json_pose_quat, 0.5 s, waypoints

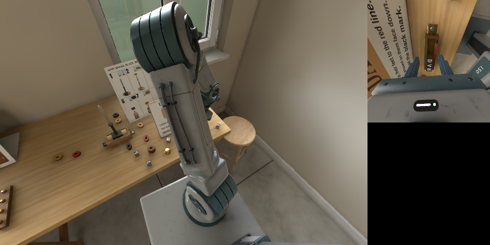R 374 -123 64, -1 20 -98, -97 -23 -4, 46. Camera -10 120 668, 55 -26 -79, -42 -91 0
{"arm": {"position": [0.374, -0.123, 0.064], "rotation": [0.076, -0.783, 0.614, 0.064], "gripper": 0.046}}

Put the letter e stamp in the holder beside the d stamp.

{"arm": {"position": [0.356, -0.245, 0.068], "rotation": [0.008, -0.923, 0.385, 0.000]}}
